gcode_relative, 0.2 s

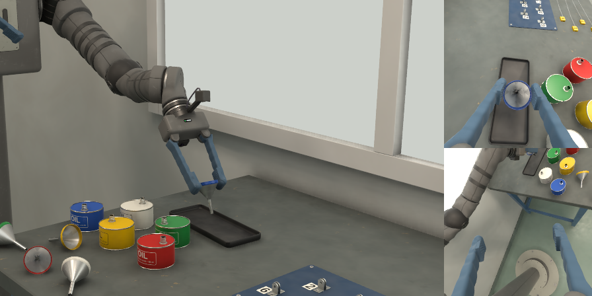R 415 -91 343, 34 54 -77, 52 -79 -32, 124. L 854 150 95, 69 -8 -72, -12 -99 0, 44. Camera 1978 -739 549, -75 62 -26, 63 77 1

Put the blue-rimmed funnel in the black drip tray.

T2 G91 G1 X0.5 Y1.0 Z-2.0 A0.1 B0.1 C0.2 S35.9
